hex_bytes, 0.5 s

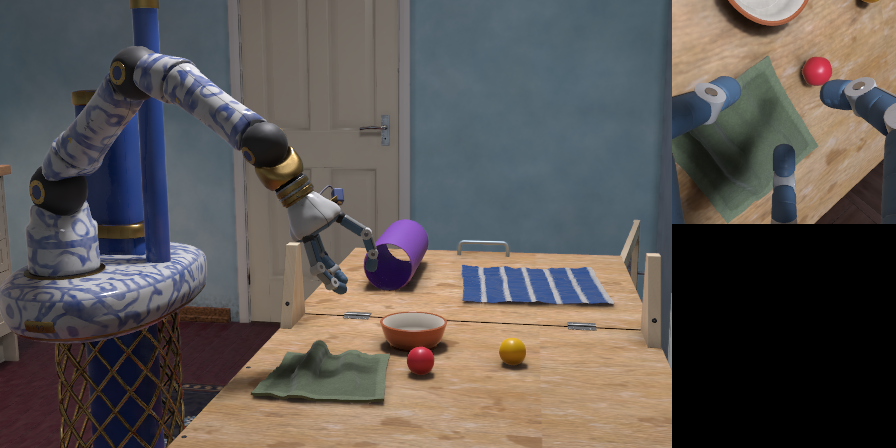R 18 339 1365, 53 84 -7, 36 -30 -88, 59, tips 0 -41 146, 31 18 146, -31 18 146. Camera 484, 0 18 98, 100 2 0

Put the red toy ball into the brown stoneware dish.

845A34B3D6E88839D98CA800800800800800800800800800
